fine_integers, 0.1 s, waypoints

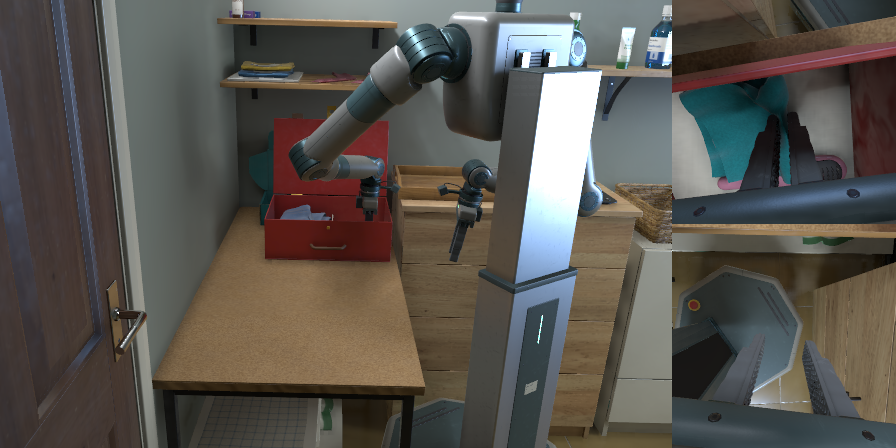R 171 -14 869, 14 8 -99, 76 -64 6, 44. L 482 88 818, 0 0 -100, -84 54 0, 10. Base. Camera -1041 1154 1548, 80 -49 -34, -52 -86 2
17120,-1386,86876,-28222,-13189,-2597,4421,48152,8752,81770,-15139,27516,-23,998,0,0,0

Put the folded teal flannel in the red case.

17119,-1378,86879,-28227,-13237,-2622,4421,48051,8870,81818,-15113,27505,-151,1998,17,6,4
